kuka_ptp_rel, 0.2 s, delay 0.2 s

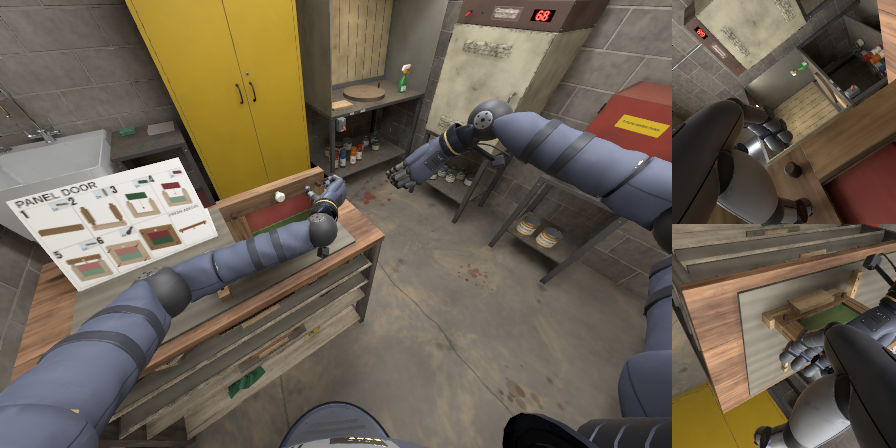R joints 93 55 -88 87 107 -58 -131, 656 -250 326, 84 17 -51, -49 63 -60, 69, tips 15 5 125, 21 89 125, 4 88 125, -13 89 122, -27 91 109. L joints 58 14 -76 92 -19 -63 -11, 676 -8 270, 89 45 -10, -44 89 9, 58, tips 15 -8 124, 24 -82 126, 7 -82 125, -10 -40 65, -22 -39 59. Torso joints 838. Base. Head -5 46. Camera 131 -7 671, 69 -6 -72, -9 -100 0

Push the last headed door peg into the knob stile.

R: PTP_REL {A1 0.02, A2 0.02, A3 0.00, A4 0.07, A5 -0.03, A6 0.00, A7 0.06}
R: GRIP(68.1)
L: PTP_REL {A1 -1.59, A2 -0.37, A3 -0.66, A4 3.58, A5 -1.52, A6 -3.66, A7 -0.45}
L: GRIP(60.2)
